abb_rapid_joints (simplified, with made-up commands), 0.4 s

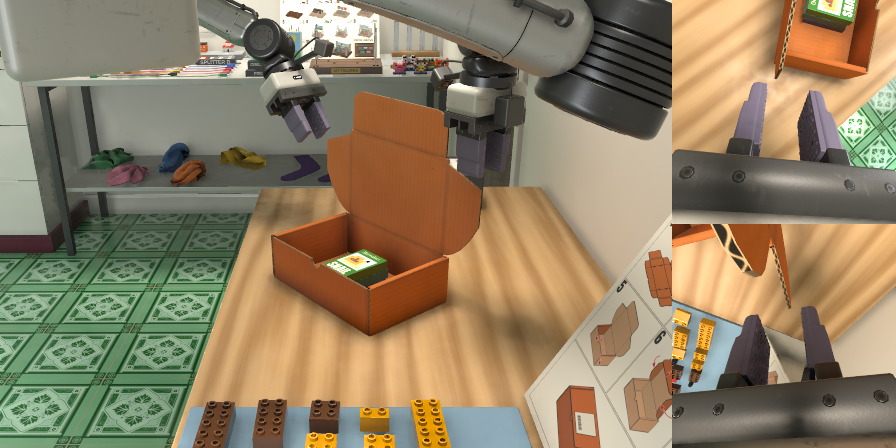R joints 64 37 -82 111 69 -91 -27, 451 -136 229, -2 -1 -100, 99 16 -2, 30. L joints 58 70 -93 121 90 -32 -38, 381 225 200, 12 -66 -74, -97 -22 3, 30. Torso joints 449. Base. Camera -119 -817 510, 43 82 -39, 88 -47 -1
T_ROB_R: MoveAbsJ [64.3,37.3,-81.9,110.9,69.3,-90.7,-26.9], v10, fine, tool0;
T_ROB_R: g_MoveTo 30.2;
T_ROB_L: MoveAbsJ [58.5,69.5,-93.4,121.2,90.2,-31.8,-38.2], v10, fine, tool0;
T_ROB_L: g_MoveTo 29.7;
Set_torso [448.7];
Set_base [0.0,0.0,0.0];

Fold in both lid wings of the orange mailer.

T_ROB_R: MoveAbsJ [64.6,36.9,-82.0,110.5,69.5,-90.7,-28.2], v10, fine, tool0;
T_ROB_L: MoveAbsJ [58.5,69.0,-92.8,119.7,94.5,-32.3,-44.6], v20, fine, tool0;
Set_base [0.1,0.0,0.0];
